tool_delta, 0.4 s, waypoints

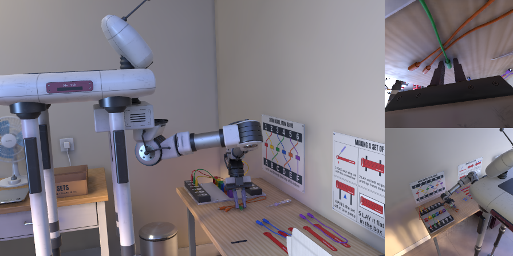R 179 592 1575, 5 87 -49, 99 0 11, 21. Base. Camera 608, -1 16 99, 100 5 0

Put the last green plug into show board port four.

R500500501500500500479 B500500500
